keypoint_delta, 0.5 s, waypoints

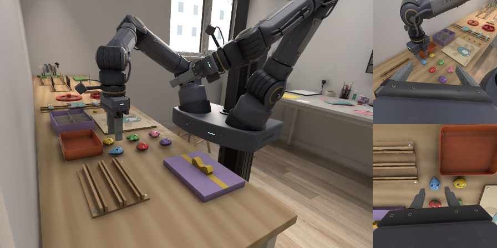R -205 261 635, 0 100 0, -61 0 79, 50. L -12 93 675, -83 53 18, 25 6 97, 110. Base. Camera 1115, 2 32 95, 100 -7 0

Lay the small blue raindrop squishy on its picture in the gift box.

R499544501 L500500500500500500500500500
